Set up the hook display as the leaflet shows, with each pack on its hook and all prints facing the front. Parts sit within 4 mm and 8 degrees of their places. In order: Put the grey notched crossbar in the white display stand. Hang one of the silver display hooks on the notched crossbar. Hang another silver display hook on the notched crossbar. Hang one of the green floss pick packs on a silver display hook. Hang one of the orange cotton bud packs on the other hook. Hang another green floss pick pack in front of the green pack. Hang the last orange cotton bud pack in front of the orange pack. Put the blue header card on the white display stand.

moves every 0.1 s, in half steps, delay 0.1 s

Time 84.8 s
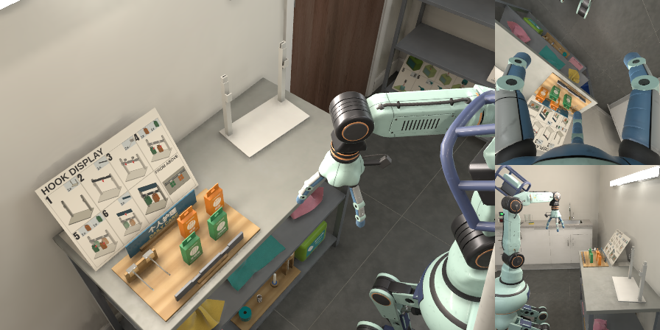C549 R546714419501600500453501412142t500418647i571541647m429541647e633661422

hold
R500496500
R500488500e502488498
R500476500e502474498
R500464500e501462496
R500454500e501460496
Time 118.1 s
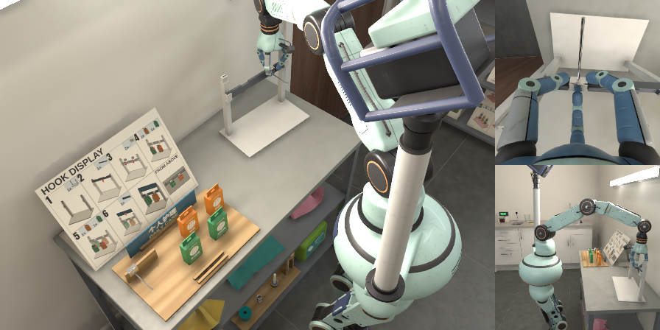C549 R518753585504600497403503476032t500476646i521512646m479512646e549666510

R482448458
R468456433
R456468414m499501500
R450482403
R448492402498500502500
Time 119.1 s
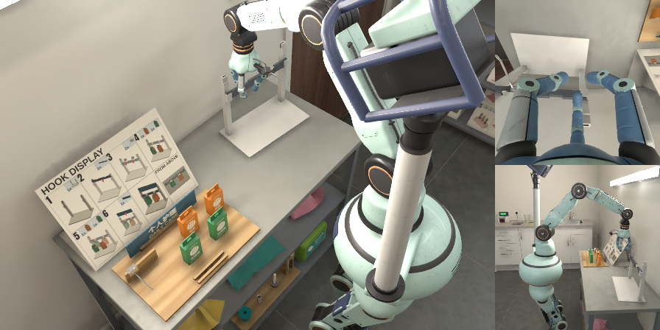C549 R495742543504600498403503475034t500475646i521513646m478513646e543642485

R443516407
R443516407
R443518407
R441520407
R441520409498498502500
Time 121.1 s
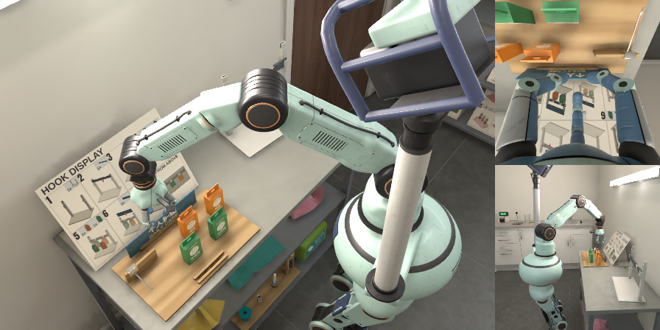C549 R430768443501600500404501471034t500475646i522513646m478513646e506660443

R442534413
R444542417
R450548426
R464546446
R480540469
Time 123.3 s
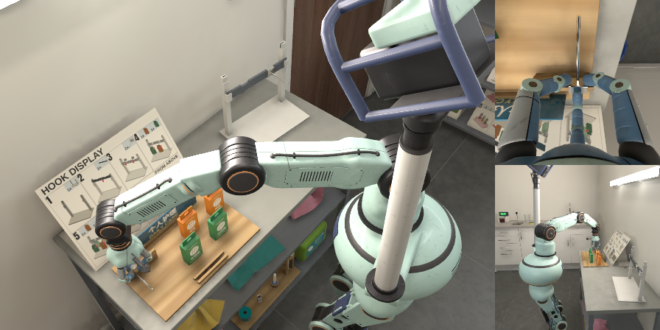C549 R414794419500600500404500471020t500482645i515508644m484509645e493695428

Rt500504499i495498498m507496497
hold
hold
Rt500504499i495500499m508495497
hold
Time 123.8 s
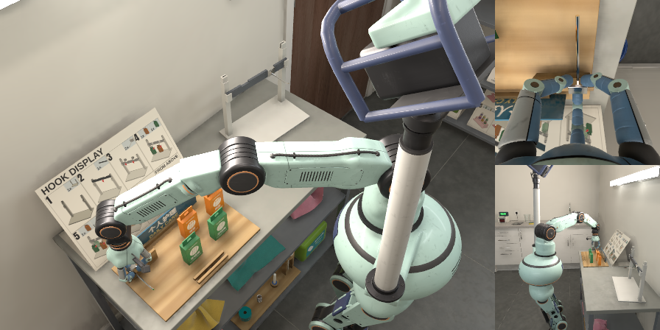C549 R414794419500600500404500471017t500484645i513506644m484509645e493695428

Rt500504498i494500498m509494496
R500496500t500505498i493499498m510493495
R500480500
R500462502i493500498
R503446506m511494495
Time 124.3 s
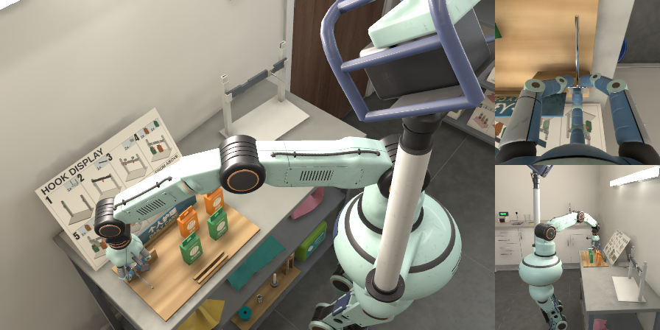C549 R414791419500600500404500471016t500485645i512506644m484509645e493694428

R509440517
R523442539i494501498
R538446562
R546452577i493501498
R549456583500502498500
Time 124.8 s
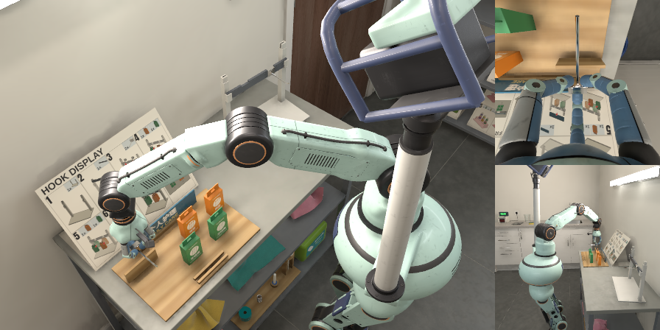C549 R420776429499600500404499471015t500485644i512506644m484509645e498677433

R552460584
R552462586502502500500i494497497m510495496
R552464586502502500500
R554464586502502500500
R554466588502504498500i494499497m509494495
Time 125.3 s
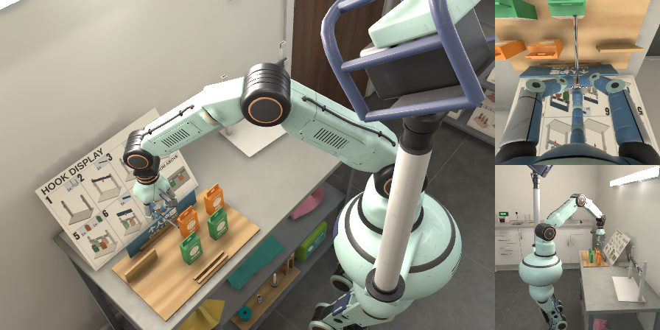C549 R434765452499600500404499473015t500485644i512504644m484510646e508658444

R554466588502504498500i494501497
R554468586502502500500i494501498
R554468586502502500500
R554468586502504500500m509493495
R554468586504504499500i494501498
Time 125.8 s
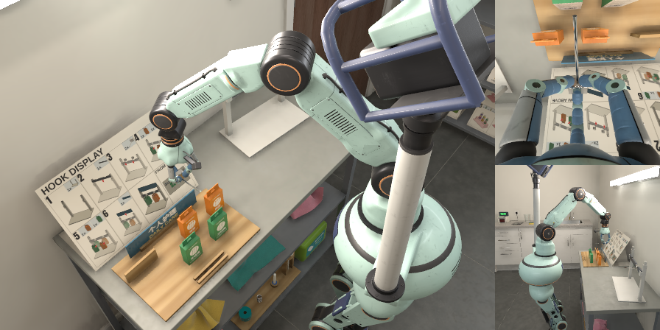C549 R449756475499600501403499475014t500486644i512504644m484509646e520646455

R554468586i494502498
R552470588502504498500
R552470588502504500500
R554472588502504500500
R554472588i495502498
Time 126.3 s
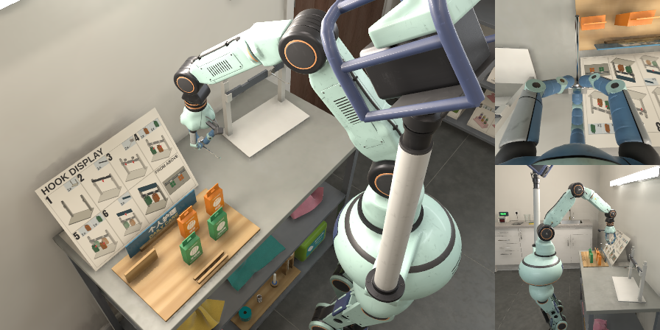C549 R464748499498600503402499478014t500486644i511505644m484509646e530640463

R553474590502502500500
R550476588502502500500
R553478590502504500500
R551480592
R549482593504502499500
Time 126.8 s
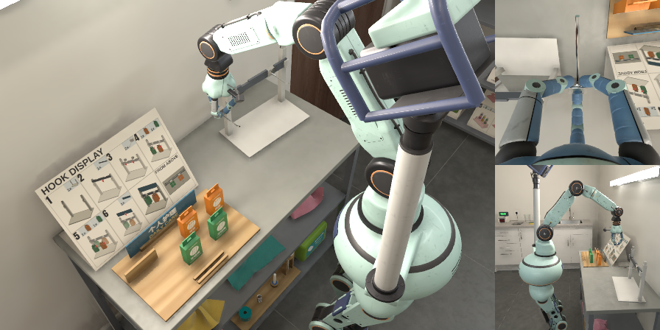C549 R478741523498600504402499481014t500486644i511505644m484509646e539637471

R548488595
R548492595502502500500
R544500598
R540508597502502500500
R533522594
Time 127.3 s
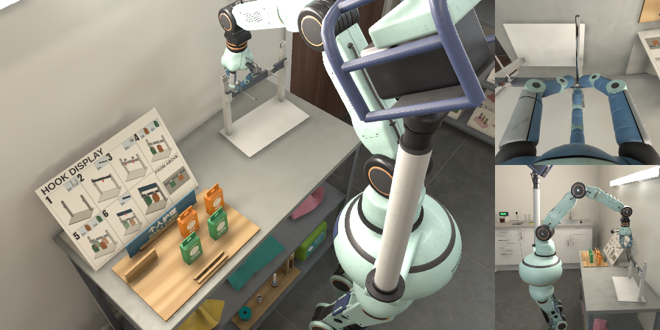C549 R491739550498600505402499482014t500486644i511505644m484509646e543641483

R523532581i495503499m510493495
R512534557
R504528532i495499498m510495496
R500516512
R499506504
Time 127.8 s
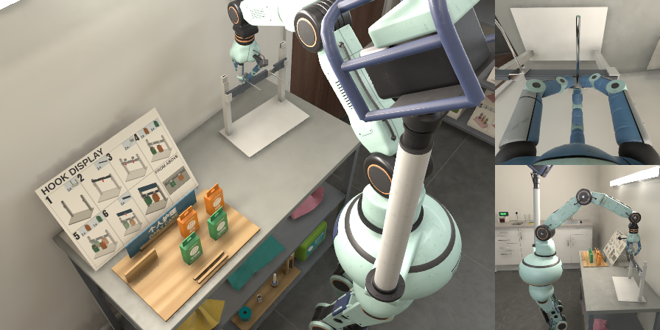C549 R496747566498600505401499483014t500486644i511505644m484509646e542651495

R500502500m510494495
hold
Rm509494495
hold
hold
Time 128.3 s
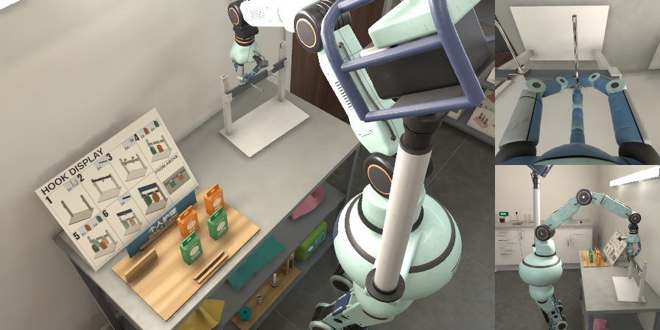C549 R496747566498600505401499483014t500486644i512504644m484509646e542652495

R500502500500502500500
R500508500500504502500
R502510500503506504500i494501498
R502510502
R500510500
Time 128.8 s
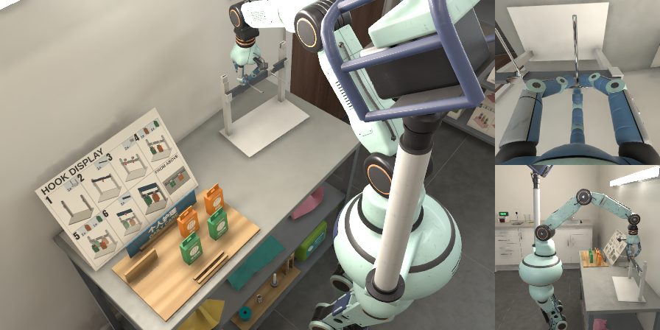C549 R496749566497600507401498486014t500486644i512504644m484509646e542651495

R500512500
R500512500
R500512500m509493496
R500512500
R500510500m509493495
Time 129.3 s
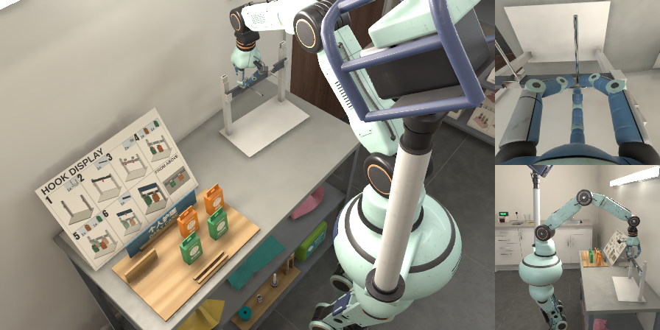C549 R496752566497600507401498486014t500486644i511505644m484509646e542652496

R500510500
R500512500
R500512500
R500510500
R500510500i494501498
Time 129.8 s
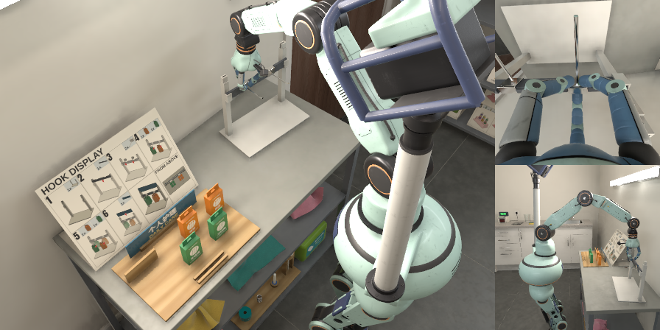C549 R496755566497600507401498486014t500486644i511504644m484509646e541654496

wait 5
Rt500502499i496501499m506496497
R500500500t500501500i499500500m502499500
Rt500498500i501501500m499501500
Rt500496500i503502500m497502500
Rt500495500i504503500m496502499
hold
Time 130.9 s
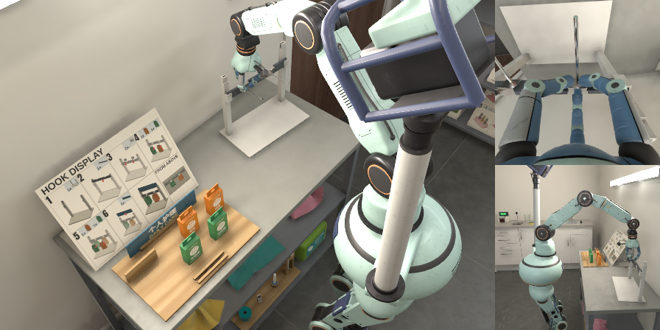C549 R496756566497600507401498486017t500484644i512505644m482510646e541654496

Ri503502500m499501500
Rt500498501i503502501m499500501
R500496500t500497501i504503502m500500501
R500476500t500497501i504504502
R501456494t500492501i508506502m495503500
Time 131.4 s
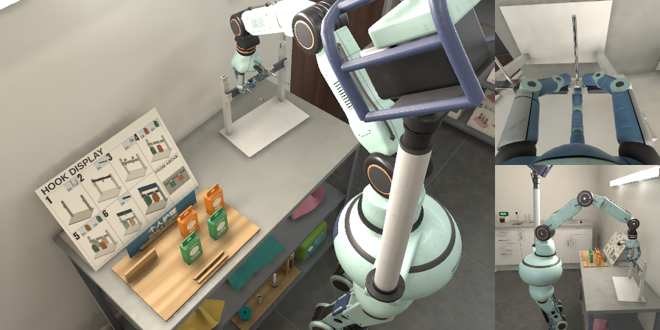C549 R496756566497600507401498486027t500479645i517508645m479512647e541654496

R505444473t500481501i517511501m485509500
R507444448500502500500t500477501i521512501m481512500
R508456421498508502500i516510500
R505472402498516502500t500491500
R501486392501520504500
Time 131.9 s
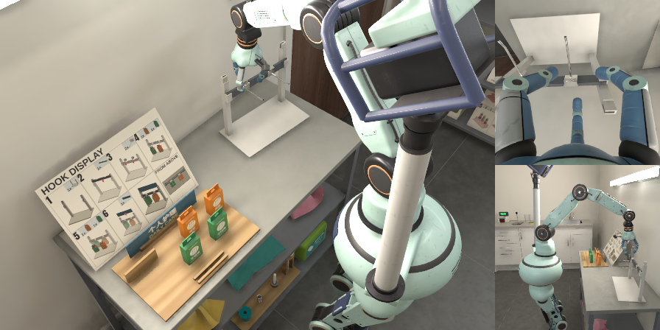C549 R497743555496600507401497489070t500456647i537521647m463522647e545642487

R497496393501522504500
R493504392499524504500
R489510392497526505500
R487516393497528507500
R487520393499528506500
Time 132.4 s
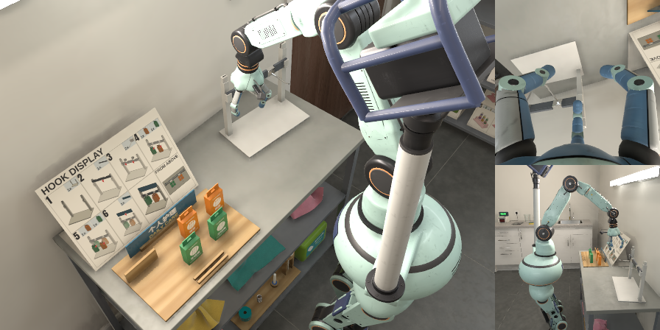C549 R495742526493599509401493510077t500453647i540523646m460524647e550630469

R485524393499528506500
R483524395497530509500
R481526396497530509500
R482528398497528507500
R480530398497528507500
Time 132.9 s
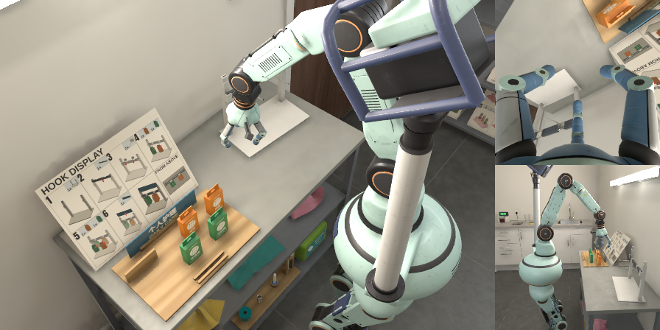C549 R490749495489599512409485539077t500453647i540523646m460524647e551626455

R478532398497528509500
R478536398497526509500
R478538400497524507500
R476542401497522507500
R477546407497518505500
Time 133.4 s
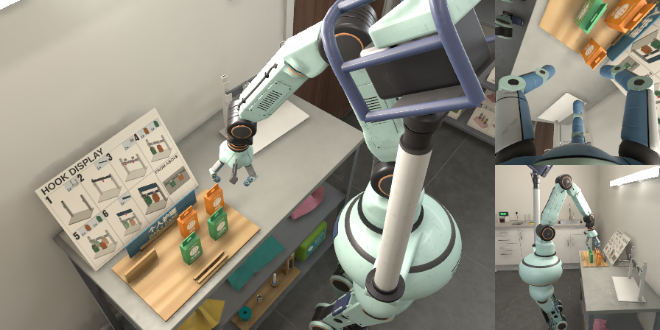C549 R485757470486598514421481558077t500453647i540523646m460524647e546627449

R477554415497512505500
R477558429496508503500
R484550456
R490540479
R495524495500500502500
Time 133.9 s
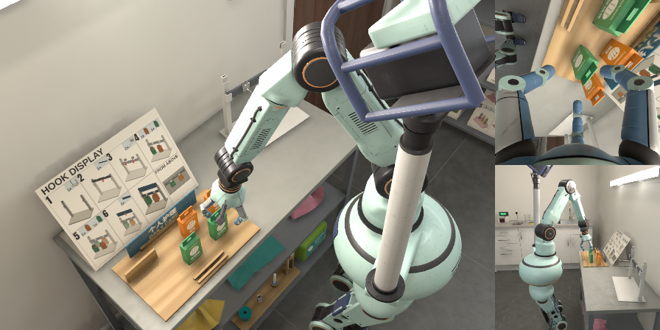C549 R479771449485598514428480566077t500453647i540523646m460524647e532634441

hold
R500502500
hold
hold
hold
hold
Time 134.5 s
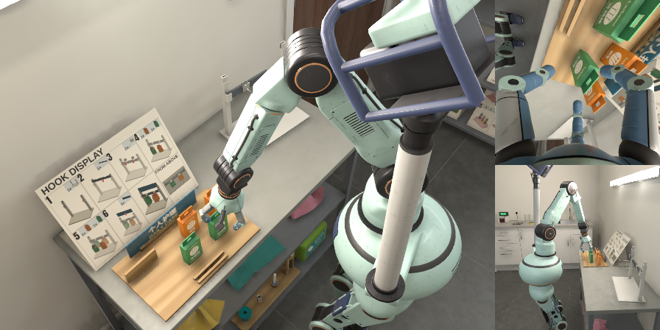C549 R478774449485598514428479566077t500453647i540523646m460524647e529636441

R496518503
R494536503m500499500
R493542505t500504500i495497500m505497500
R493540505t500505500i496497500m504497500
R495536505t500512500i490494500m510494500
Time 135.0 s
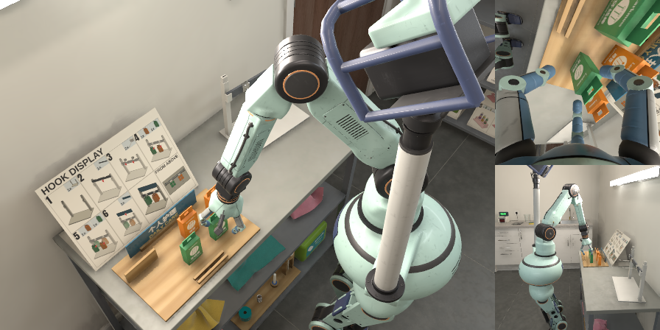C549 R477783450485598514428479566071t500456647i537522646m462522647e522642442

R495530505t500512500i490494500m510494500
R496518503t500508500i493496500m507496500
R498506500500502500500t500499499i497499499m504499499
Rt500499499i494498498m506498498
hold
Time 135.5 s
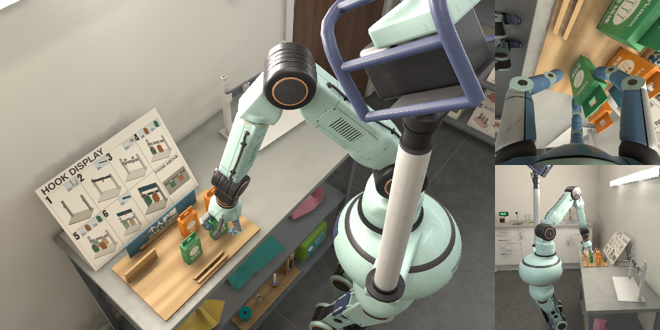C549 R476787450485598514429479567059t500465646i534518647m466518647e519645442

hold
hold
Ri494499499
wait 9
R503480506
R508456513
R522442535
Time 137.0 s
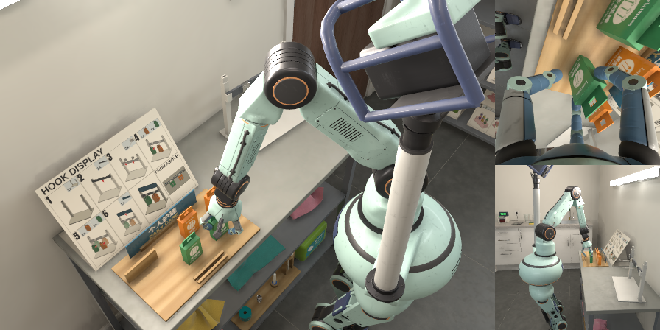C549 R476785451485598514429479567058t500465646i534517646m466517646e520643442

R536440554
R545448571500502500500
R551460578500504500500
R554470584500504498500
R552476586502504498500
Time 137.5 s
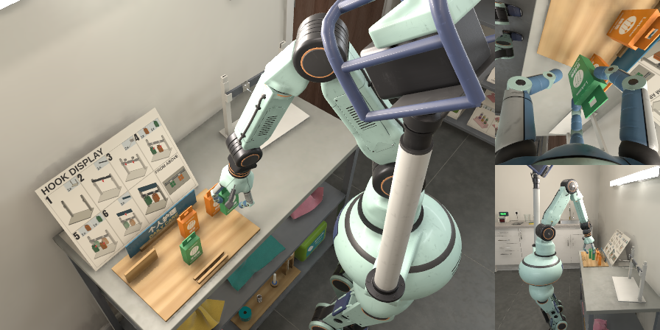C549 R486771466484598514430479568058t500465646i534517646m466517646e536632449

R552482588502504500500
R553484590502504500500
R551486590502506500500
R549490591502506498500
R547492593502504498500
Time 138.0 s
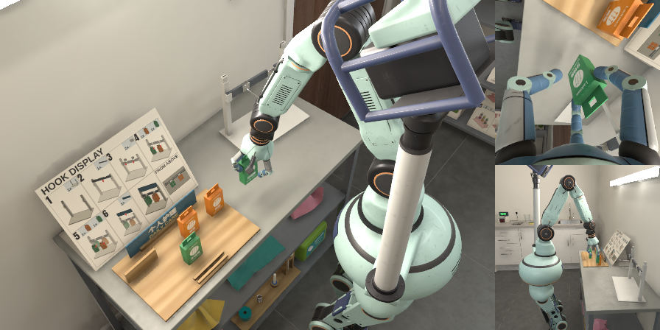C549 R502766492485598515433479571058t500465646i534517646m466517646e548628460

R546494595502504500500
R544494598502504500500
R540496598502504500500
R536496597502504500500
R530498600
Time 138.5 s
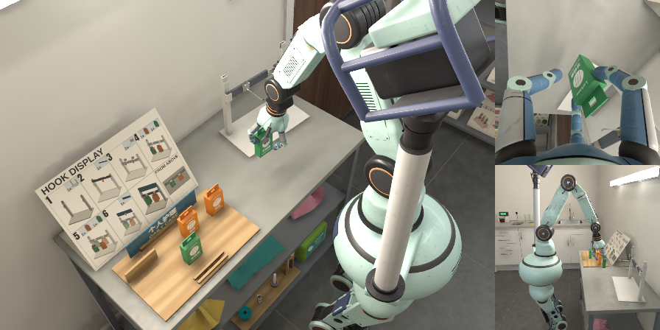C549 R513765515485598516436479574058t500465646i534517646m466517646e552629469

R520498598502502498500
R510500590
R498502567
R491502540
R491500520
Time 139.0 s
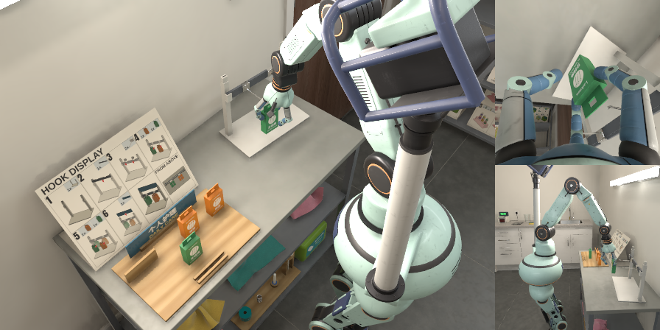C549 R517764539487598516437479575058t500465646i534517646m466517646e553635481

hold
R500500502
hold
hold
hold
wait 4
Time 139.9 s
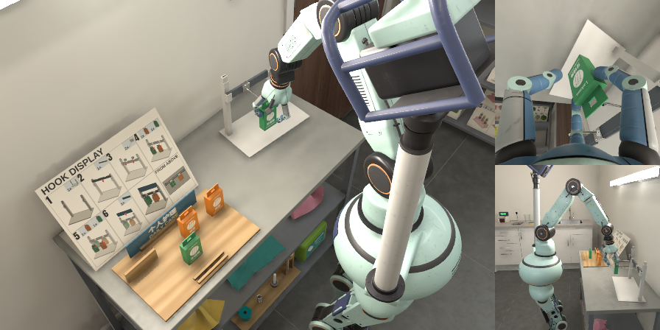C549 R516765542487598517437479575058t500465646i534517646m466517646e552636483

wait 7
R498500502
R492500510502498502500
R487500519503498504500
R485500519503498504500
R487500517
R488502512
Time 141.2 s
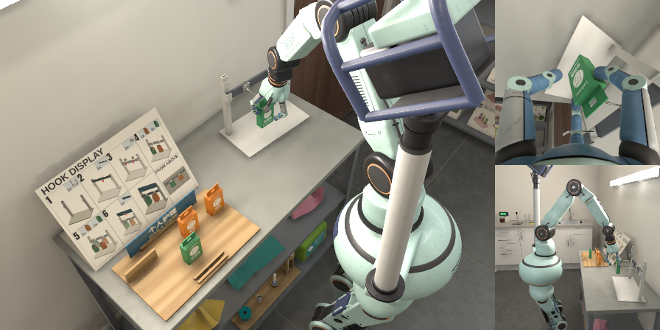C549 R514765545485597518436477573058t500465646i534517646m466517646e552637484

R488504512
R488506514
R486506515
R481504520
R476500527
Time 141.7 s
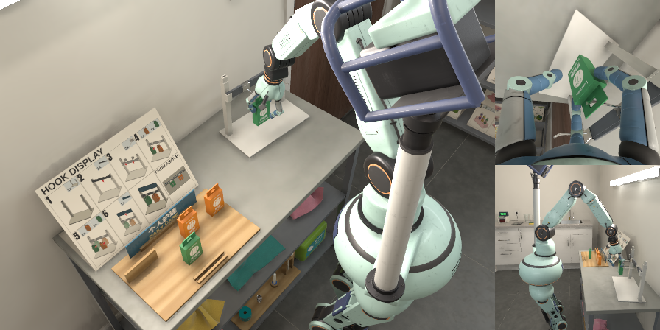C549 R511766549485597518436476573058t500465646i534517646m466517646e550640487

R473500531
R471500534
R477500529
R482500522
R488500512
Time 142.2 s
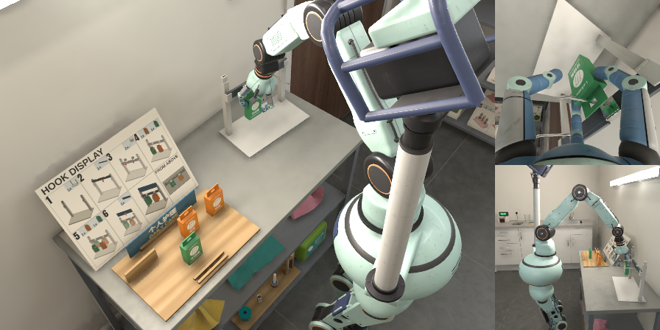C549 R504766557485597518436477573058t500465646i534517646m466517646e546645491

R495500507
R498500502
hold
hold
hold
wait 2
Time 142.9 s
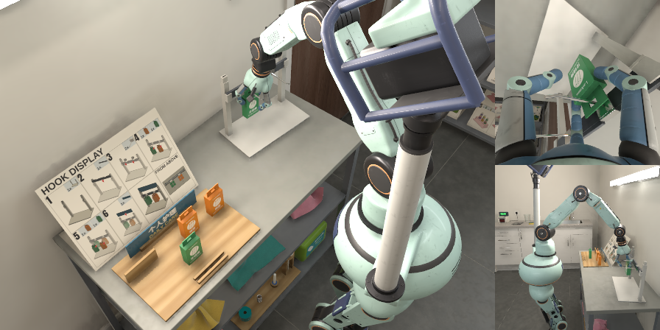C549 R502766558485597518436476573058t500465646i534517646m466517646e545646492

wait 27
R500502500
R500506500t500498500i496500499m504500499
R502506500t500490501i504505500m497505500
R502504500t500485501i509508500m491508500
R502502498t500486500i510508500m490508500
R502502498t500492500
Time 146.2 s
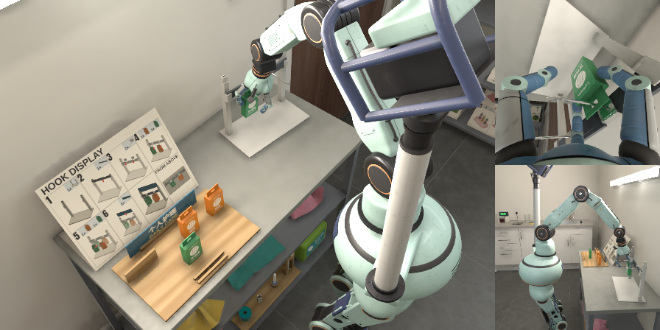C549 R503767558485597518436476573078t500452647i541523646m460523647e545647492

R502500498i504502500
hold
hold
hold
hold
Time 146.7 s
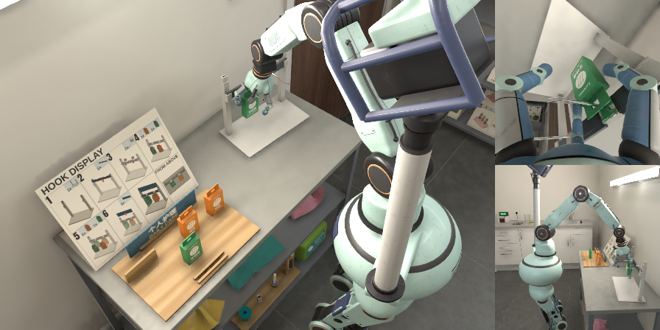C549 R503767558485597518436476573086t500449647i544525646m456525646e545646492

hold
R510484488t500495500i504503500m496503500
R522466474
R529450460
R530444450t500505500i495497500m504497500
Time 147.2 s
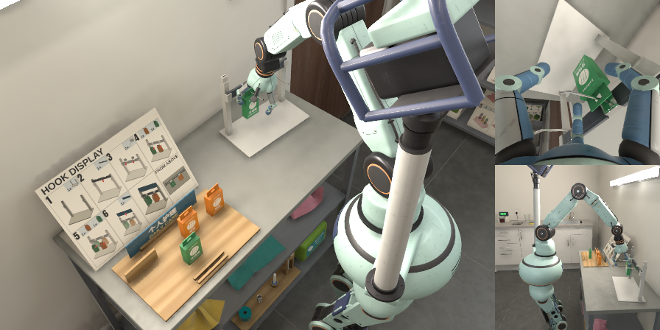C549 R506762554484597518436476573094t500445647i547528646m453528646e548643489

R519442434i495497500m505497500
R503444416498498498500
R485458405498496498500t500504500i496498500m504498500
R472476401498496498500t500509499i489493499m511493499
R464492401498496498500t500502500i498499500m502499500
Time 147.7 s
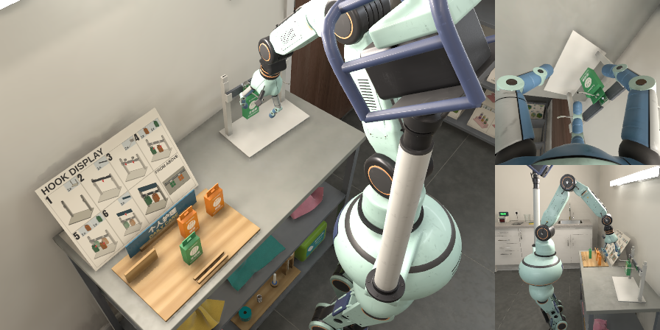C549 R506748530484597518435476572078t500453647i540523646m460523646e555628469

R460502402498494498500t500513498i485491497m516491497
R458510400498494498500t500497501i504502501m496502501
R456516402498494500500
R455522407498494500500t500493501
R455528407496494499500
